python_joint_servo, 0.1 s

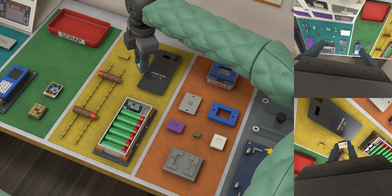R joints 110 11 -103 90 -72 81 -67, 753 159 67, 1 -1 -100, -61 -79 0, 26. L joints 153 66 -134 92 112 -105 20, 677 604 303, 0 0 -100, 0 -100 0, 110. Torso joints 474. Camera 6 -255 932, 57 30 -76, 51 -86 5
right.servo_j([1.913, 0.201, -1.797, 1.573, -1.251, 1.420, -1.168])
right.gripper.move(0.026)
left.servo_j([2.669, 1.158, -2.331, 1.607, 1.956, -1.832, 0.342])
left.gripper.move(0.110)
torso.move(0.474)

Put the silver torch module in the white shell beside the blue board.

right.servo_j([1.971, 0.272, -1.841, 1.724, -1.215, 1.365, -0.727])
right.gripper.move(0.016)
left.servo_j([2.668, 1.158, -2.331, 1.608, 1.955, -1.831, 0.342])
torso.move(0.475)
